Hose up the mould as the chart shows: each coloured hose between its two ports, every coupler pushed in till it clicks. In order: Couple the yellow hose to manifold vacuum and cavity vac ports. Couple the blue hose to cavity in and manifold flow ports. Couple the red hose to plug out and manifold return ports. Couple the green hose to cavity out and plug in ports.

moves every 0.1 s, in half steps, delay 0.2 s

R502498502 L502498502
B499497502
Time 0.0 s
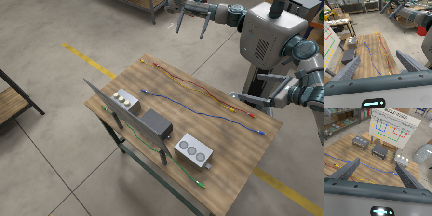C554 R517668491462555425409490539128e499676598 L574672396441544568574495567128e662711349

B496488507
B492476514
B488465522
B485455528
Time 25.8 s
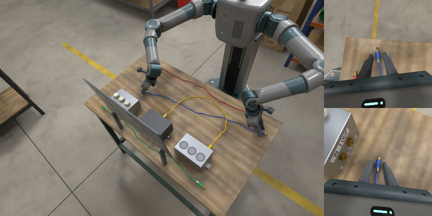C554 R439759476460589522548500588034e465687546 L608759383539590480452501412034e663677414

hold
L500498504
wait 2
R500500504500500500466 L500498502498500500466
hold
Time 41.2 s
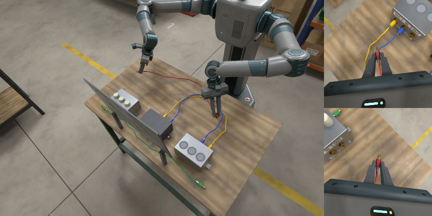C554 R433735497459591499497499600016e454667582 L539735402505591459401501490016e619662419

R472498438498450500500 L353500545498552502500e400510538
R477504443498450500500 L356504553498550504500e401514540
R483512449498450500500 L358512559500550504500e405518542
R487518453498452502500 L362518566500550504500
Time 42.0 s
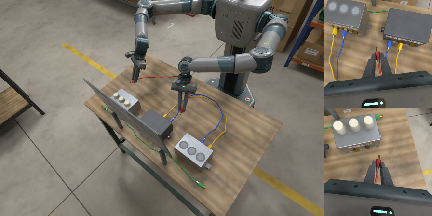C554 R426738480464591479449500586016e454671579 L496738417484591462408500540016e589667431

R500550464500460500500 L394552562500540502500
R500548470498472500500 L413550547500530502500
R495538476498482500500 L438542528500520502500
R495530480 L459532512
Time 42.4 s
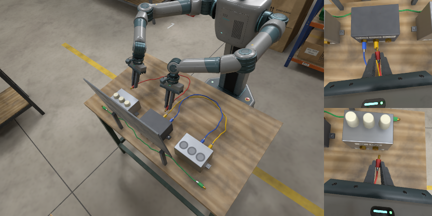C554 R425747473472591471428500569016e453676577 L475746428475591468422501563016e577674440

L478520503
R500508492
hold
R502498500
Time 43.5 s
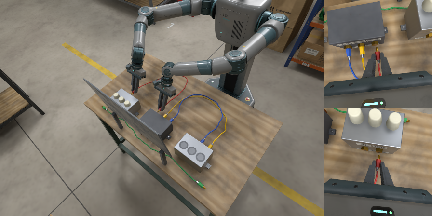C554 R424752470473591469425500566016e453679575 L469751429473591469425500566016e572678443

hold
R504496500
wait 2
R504496498 L504498498
R502496494 L504500494
R500496492 L503502490
R497496490 L499502488
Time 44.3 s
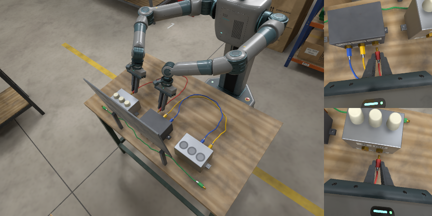C554 R424751470473591469425500566016e454679575 L470751429473591469425500566016e573678443

R495496490 L495500488
R495496490 L493498490
R493496490 L493498490
R493496490 L493498490
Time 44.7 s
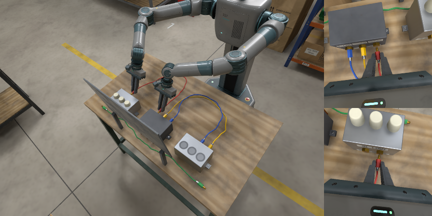C554 R423751468473591469425500566016e454679573 L469751427473591469425500566016e572679443

R493498490 L493498488
R493496488 L493498488
R491496487 L491498487
R489496485 L489498485
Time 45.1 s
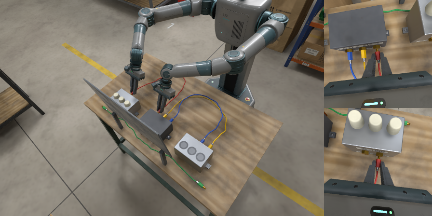C554 R422751467473592470425500566016e455680571 L467751426473591470425500566016e570680445

R489496483 L489498485
R489496485 L487498483
R487496481 L485498481
R485496479 L483498479498502504500
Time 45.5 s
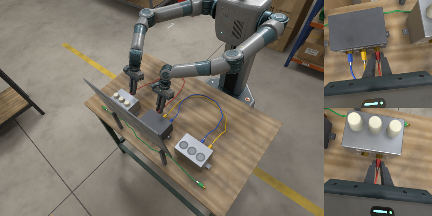C554 R421751466474592470425500566016e455680569 L467751425474592470425500566016e569681447

R483496477 L481498477
hold
hold
R491496487 L489498487
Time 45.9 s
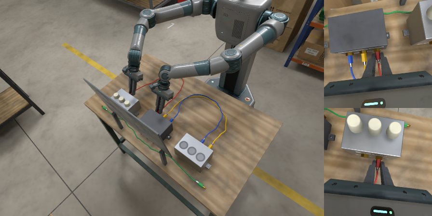C554 R420751465474592471425500566016e456681566 L466751424474592470425501566016e567681449

R494496492 L493498490
R498496494 L496498494
R502496498 L500498498
R504496500496500504500 L502498500
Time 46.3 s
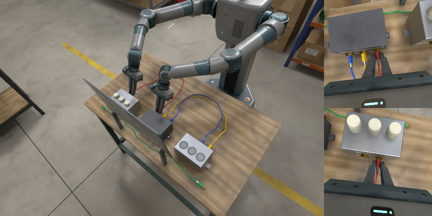C554 R420751465474592471425500566016e456681567 L466751424474592470425501566016e568681448

R508496504 L506498502
L506498504
hold
hold
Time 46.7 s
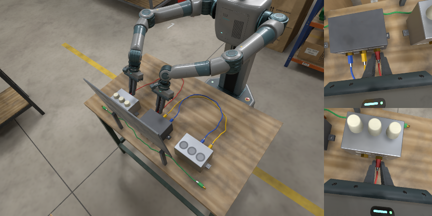C554 R420751465473591469425500567016e455680569 L466751424472591469425500567016e570680446

hold
R508496502500500500518 L506498502500500500518
hold
R504496502 L504496500
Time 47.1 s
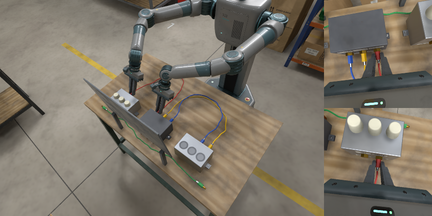C554 R420751465472591469425500567022e455680570 L466751424472591469425500567018e570680445

hold
hold
hold
hold
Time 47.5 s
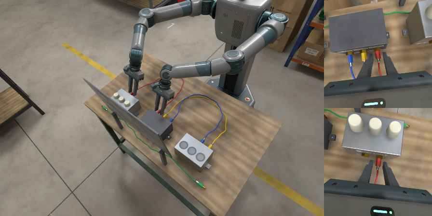C554 R420751466473591469425500567034e455680570 L466751424472591469425500567034e570680446

hold
hold
R504490504 L518476501502496500500
R506482506500502500500 L536454496502492500500
R507472510500508500500e502480498 L563440480502480498500
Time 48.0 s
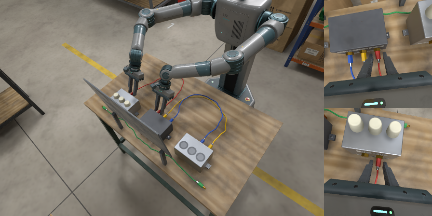C554 R420751466473591469425500567034e455680570 L466751424472591469425500566034e570680445

R509464513502514498500e504474494 L584440463504466496500
R509462517502522498500e505474490 L597450446506456496500
R507464516504528496500 L602460438508452496500
R503468520504534496500 L600470432508450496500
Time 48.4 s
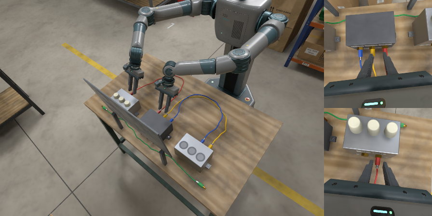C554 R421747467471591471430500571034e455676571 L477742419478592467416500555034e577673439

R501468520504540494500 L600476432508450494500e540480472
R499470522504546494500 L596480432508452496500
R499470522504548494500 L592484435506454496500
R497474524504550494500 L588488437506456496500
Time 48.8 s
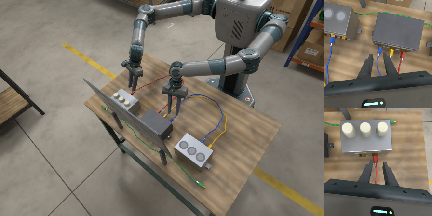C554 R421742471469593479445500584034e456673569 L492738409489594467405499531034e586669433

R494476526504550494500 L584490439506458498500
R492480526502550492500 L584488441508458498500
R492480526502550492500 L582488441508458498500
R490482525502550492500 L584488441506458498500
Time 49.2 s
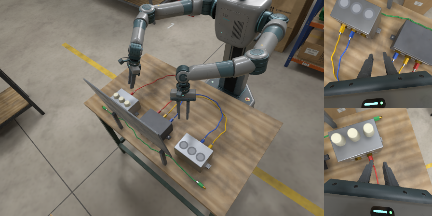C554 R420739474468594490470500595034e457670565 L505737399497595469400499507034e593668429

R490482525502550492500 L582490441506458500500
R490484525500550492500 L582490443506460500500
R490484525500550492500 L582490443506460500500
R490484527500550494500 L581488445506458500500
